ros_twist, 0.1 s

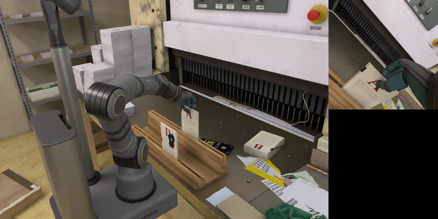R 384 94 1087, 26 0 -97, 97 1 26, 2, tips 13 32 104, 17 46 106, 3 47 106. Base. Camera -235 -703 1565, 48 77 -42, 83 -55 -6

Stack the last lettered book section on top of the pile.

twist: {linear: {x: -0.003, y: -0.007, z: 0.038}, angular: {x: 0.00, y: 0.00, z: 0.00}}
gripper: {position: 0.000}
thumb: {thumb_x: 0.000, thumb_y: 0.000, thumb_z: 0.000}
index: {index_x: 0.000, index_y: 0.000, index_z: 0.000}
middle: {middle_x: 0.000, middle_y: 0.000, middle_z: 0.000}
cmd_vel: {linear: {x: 0.000, y: 0.000}, angular: {z: 0.00}}
